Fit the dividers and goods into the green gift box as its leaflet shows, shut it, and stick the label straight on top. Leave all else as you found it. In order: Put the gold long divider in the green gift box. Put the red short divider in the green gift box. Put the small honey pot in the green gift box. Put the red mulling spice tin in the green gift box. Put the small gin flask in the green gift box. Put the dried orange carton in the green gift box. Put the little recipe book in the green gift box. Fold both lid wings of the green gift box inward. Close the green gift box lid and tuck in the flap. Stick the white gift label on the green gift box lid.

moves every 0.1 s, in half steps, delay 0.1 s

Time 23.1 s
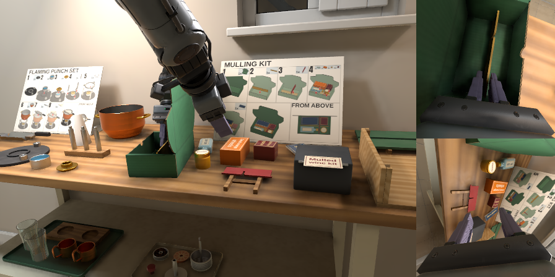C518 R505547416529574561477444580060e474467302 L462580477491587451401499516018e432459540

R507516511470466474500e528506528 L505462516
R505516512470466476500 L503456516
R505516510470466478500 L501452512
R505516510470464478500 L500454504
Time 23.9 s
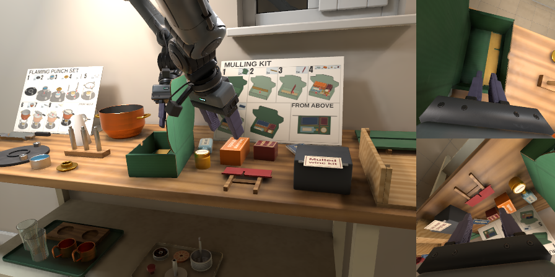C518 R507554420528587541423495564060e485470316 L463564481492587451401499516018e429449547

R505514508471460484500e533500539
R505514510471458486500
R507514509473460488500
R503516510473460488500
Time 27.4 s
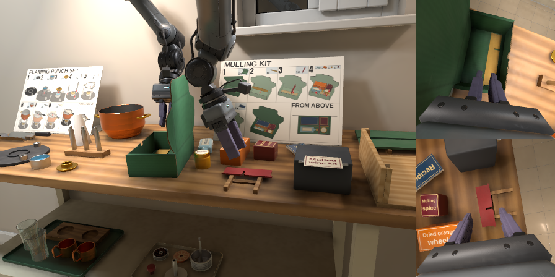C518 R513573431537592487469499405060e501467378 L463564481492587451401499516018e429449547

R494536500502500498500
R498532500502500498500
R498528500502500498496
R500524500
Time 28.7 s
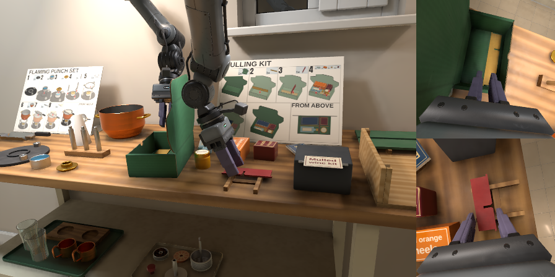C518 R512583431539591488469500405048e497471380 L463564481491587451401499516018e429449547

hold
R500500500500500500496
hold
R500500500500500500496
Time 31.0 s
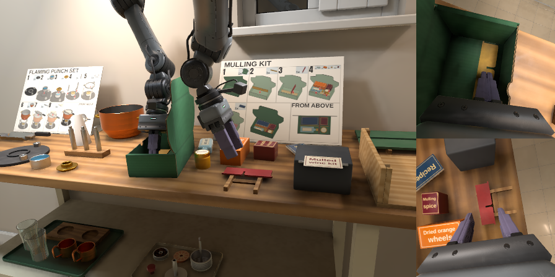C518 R512570431539591488469501405054e501468376 L454584461491586451401499516000e432465535

L524506496
L526506496
L522506496
L516504497
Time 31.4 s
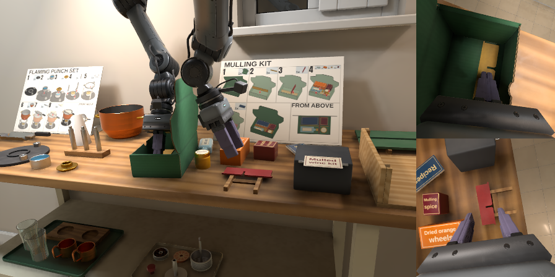C518 R512571431539591488469500405054e501468376 L458584461491586450401499516000e434465533

L512490497
L508476497
L502468500
L502472502
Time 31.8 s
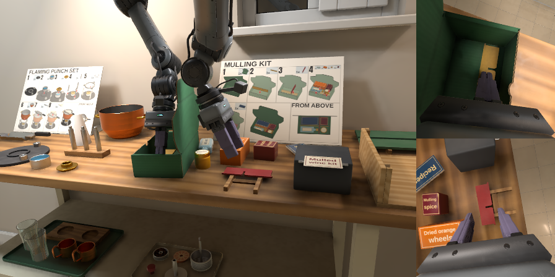C518 R512571431539591488469500405054e501468376 L459579460492587451401500516000e435463535

L500484502
L498494500
hold
hold
L496504500501500508522
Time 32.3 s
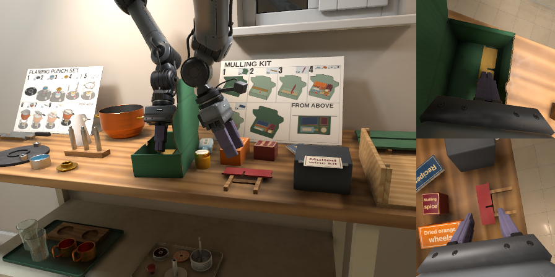C518 R512570431539591488469500405054e501468376 L459577460492587451401500516000e434462536

L490508501501502516500
L488510501503502518500
L486512503503500518500
L490516503503500514500
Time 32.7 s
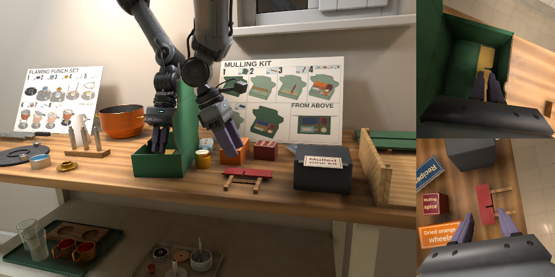C518 R512570431539591488469500405054e501468376 L457579461482586452402489517023e438464532

L496518500503500508500
L498518500
L498516500
L496510500
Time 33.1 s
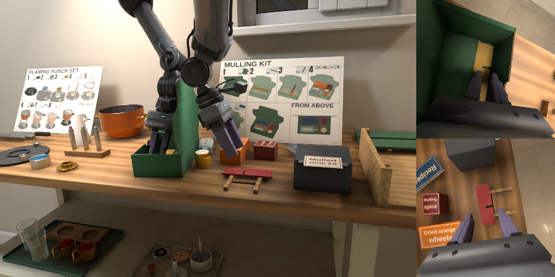C518 R512570431539591488469500405054e501468376 L456583461477585453403483516023e440466529

L492504501500500500506
L486504503
L482504503500500502512
L480504504
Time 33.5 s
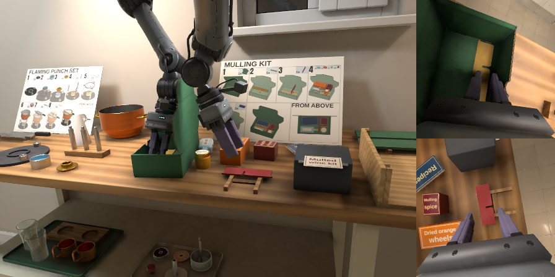C518 R513570431539591488469500405054e501468376 L455583461478585453403484516023e439465530

L480504502500500502517
L478506502
L478504504500500502507
L478504504
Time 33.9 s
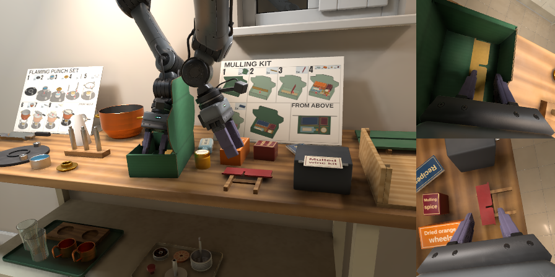C518 R513570431539591488469500405054e501468376 L452583461478585452403484516045e437465532

L482506501
L486506501
L490504501502500502506
L496494500
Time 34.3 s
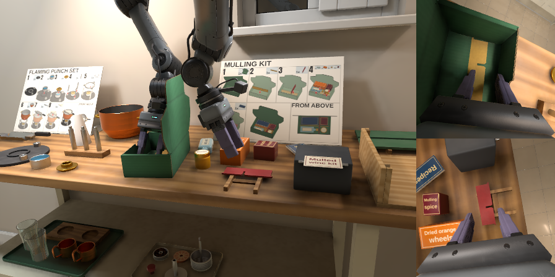C518 R513570431539591488469500405054e501468376 L450582462479585452403485516049e435465533

L504484498500500498500
L515482493497500488500
L519488490497500482500
L517492489497500482500
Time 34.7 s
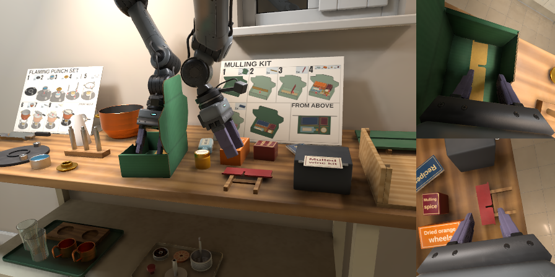C518 R513570431539591488469500405054e501468376 L452580461483586452402490516052e434463535

L515494491497500484500
L508498495499500490500
L502500498
hold
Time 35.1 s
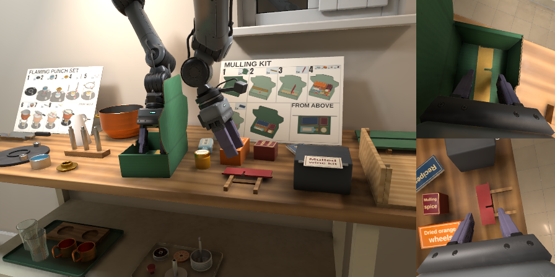C518 R512570431539591488469500405054e501468376 L454579459491587451401500517052e432463537

hold
L500500500492496501500
L502504498486490501500
L502512498486490503500
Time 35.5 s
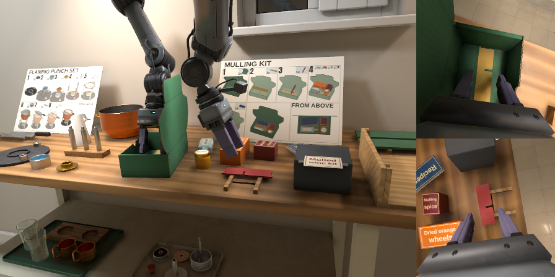C518 R512570431539591488469500405054e501468376 L454579459492585447401500514052e430464537

L502520496490492503500
L504524498494496500500
L500524500
hold
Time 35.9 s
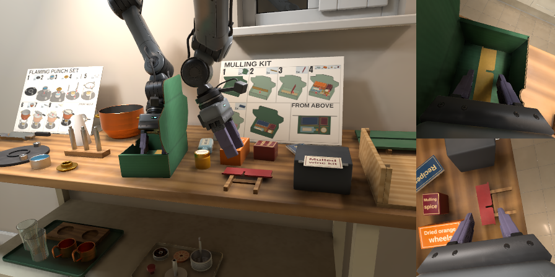C518 R512571431539591488469500405054e501468376 L455583459494581442400499510052e430467534

L500504500
hold
L500502500500500500496
hold
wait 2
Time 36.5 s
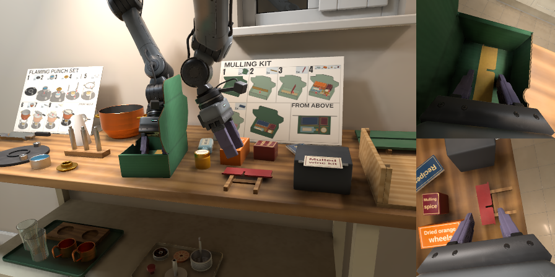C518 R512571431539591488469500405054e501468376 L455584459494581441400500510051e429467534

hold
L498502498502500500496
hold
L496502498500500500496
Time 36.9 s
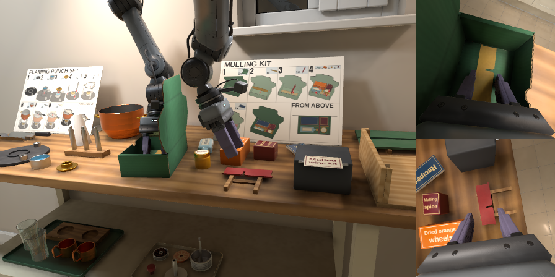C518 R513570431539591488469500405054e501468376 L455584459494581442400500510044e430467534

hold
L498502500500500502496
hold
L498502500500500500496
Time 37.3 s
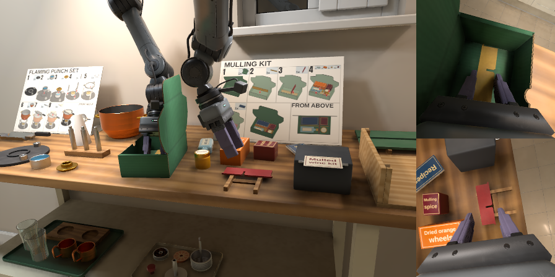C518 R512570431539591488469500405054e501468376 L455584459494581442400500510039e430467534

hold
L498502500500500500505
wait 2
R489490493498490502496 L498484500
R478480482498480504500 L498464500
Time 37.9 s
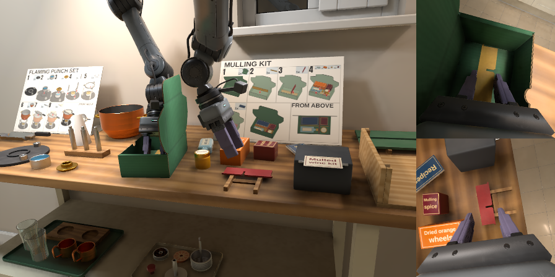C518 R512570431538591488470500405054e502467375 L455584459494581442400500510039e429466535

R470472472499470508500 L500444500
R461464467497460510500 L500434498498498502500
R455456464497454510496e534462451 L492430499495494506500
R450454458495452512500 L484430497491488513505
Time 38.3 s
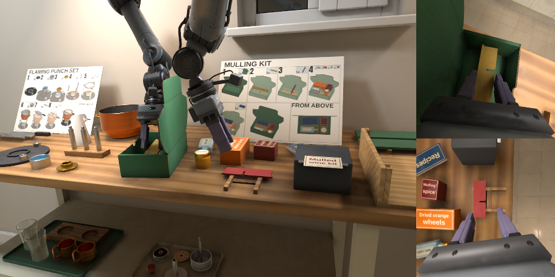C518 R505563425535594496496497400046e508461365 L454571459495581441400499508040e426459542

R448456458495450512496 L471438494484476521500
R449456462497448512500 L461448491478468530500
R447456466497448510496 L455456490477466532500
R449458470497450508500 L459458489475464532500
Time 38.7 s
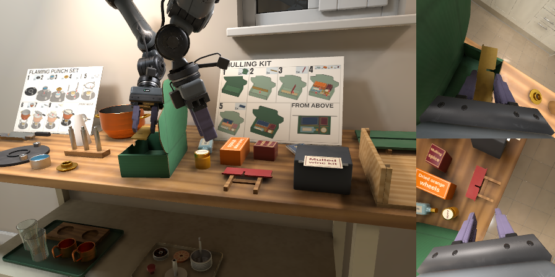C518 R493553416526596506535496406038e514452354 L447558458493572431402481490039e416455548

R450460476499450508496 L459460491475464534500
R450462482500448506500 L459462493477464532500
R453464488502448506496e510466475 L459462493477464532500
R453466492502448504500 L459462493475464532500
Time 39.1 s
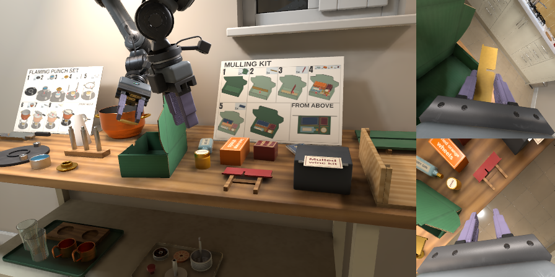C518 R482544411518597514568498427030e516445347 L438549456498557418416454470039e404452551

R456466498504450502500 L461460493475464532500
R454468502504450502500 L459460495477464532500
R454470506506448502500 L461462495477464532500
R454470508506448502500 L461462495477464532500
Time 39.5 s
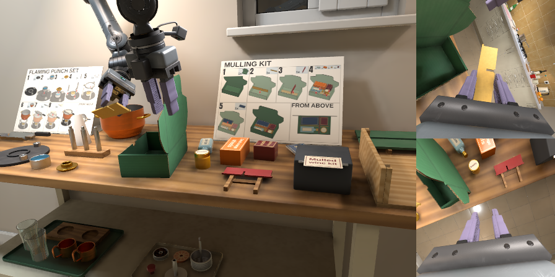C518 R472536411509597523591501459030e517441344 L429540454510541410441430461039e392448553

R454472506506448502497 L463462495477464532500
R455472510508448501500 L464462497477464532500
R457472512508448499500e506484505 L466466497478468530500
R455474516508448499500e509486515 L470470498480472526500
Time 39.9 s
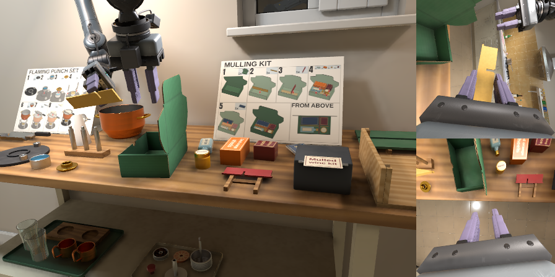C518 R462530412498596529600503498030e518438344 L421532453527530408471412463039e382443553

R456474522510450499500e506492520 L480478500486478519500
R456476524512450497500e504496522 L486486497491484513500
R458478530512450497500 L492492499495492506500
R459480533514450497500
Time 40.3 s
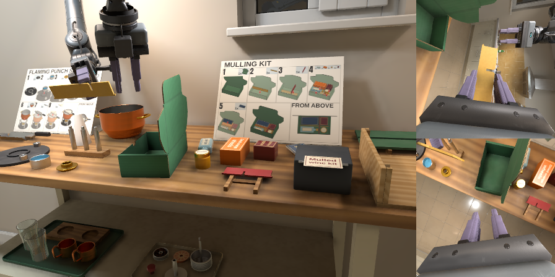C518 R452524417487593534593499537027e519436349 L417528453537525410489406469039e379441553

R461482541516450495500
R459484543516450495500
R460486547518452495500 L500500500
R462486551518452495500
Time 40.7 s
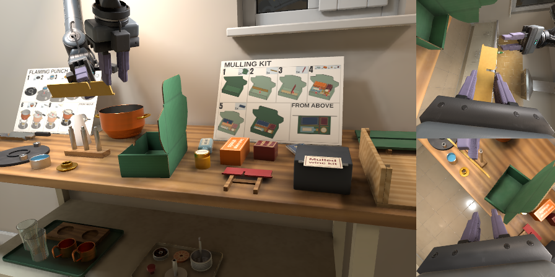C518 R443520426477590538572490569027e520437359 L417527453537525410489405470039e379441553

R462488553517452493500
R462488553519454492500e497498556
R466488547518458495500
R471490540514464497500
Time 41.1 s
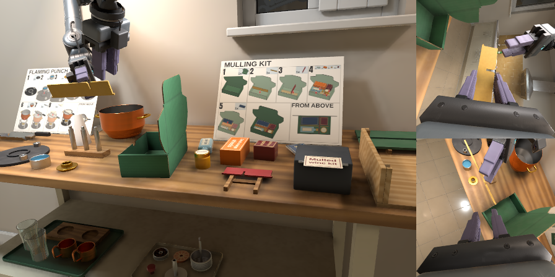C518 R434518438467586540542475587027e519437371 L417528453537525410489405470039e379441553

R479492532512472497500
R484494521508480497500
R493498511504490500500
hold
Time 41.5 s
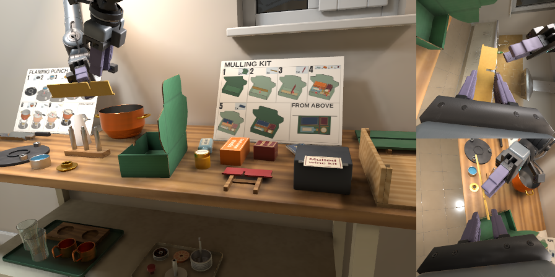C518 R430516444462583540524468592027e518437376 L417528453537525410489405470039e379441553

hold
hold
R493514507500500498495
R487530513
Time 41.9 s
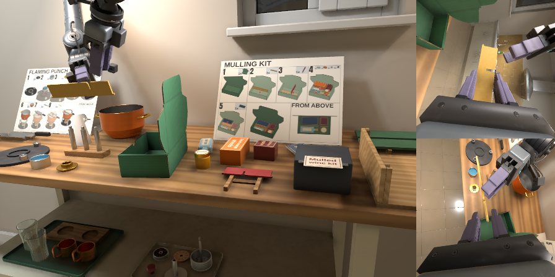C518 R430516444461583540524468591027e517438377 L417528453537525410489405470039e379441553

R483534515
R485534515
R487530513
R489524511
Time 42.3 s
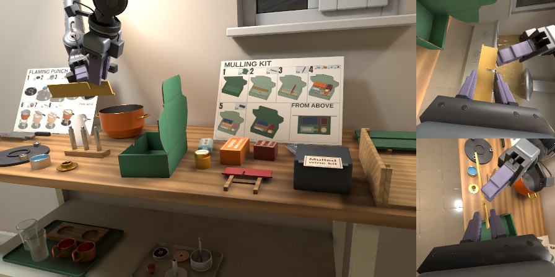C518 R426524448462584539524468592022e514444381 L417528453537525410489405470039e379441553

R495514506
hold
R500500500
R500500500500500500495
